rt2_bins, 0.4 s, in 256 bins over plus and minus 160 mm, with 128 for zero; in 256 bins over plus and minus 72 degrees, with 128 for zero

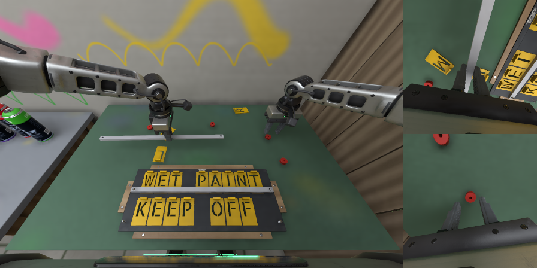R 506 -309 53, 0 0 -100, 0 100 0, 40. L 453 126 83, 1 0 -100, -100 -1 -1, 16. Base. Head 0 50. Camera 117 0 491, 65 0 -76, 0 -100 0

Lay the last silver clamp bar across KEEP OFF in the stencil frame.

0 128 128 128 128 128 128 163 51 84 129 128 128 128 255 128 128 128 128 128
